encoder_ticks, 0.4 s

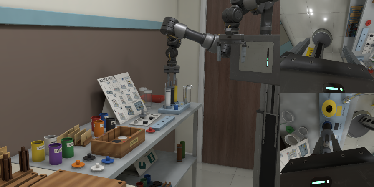R joints 116 31 94 121 64 10 -111, 189 -632 193, 0 0 -100, -73 68 0, 26. L joints 142 10 -116 105 -61 45 -160, 452 81 407, 0 0 -100, 26 -97 0, 110. Torso joints 804. Base. Camera 1800 1143 528, -59 -79 -17, -80 60 0
3372,2404,3113,3421,2771,2166,789,26,3665,2157,726,3242,1359,2565,231,110,804,0,0,2048

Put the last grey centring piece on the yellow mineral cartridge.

3376,2400,3109,3423,2772,2170,790,26,3665,2157,726,3242,1360,2565,231,110,804,0,0,2048
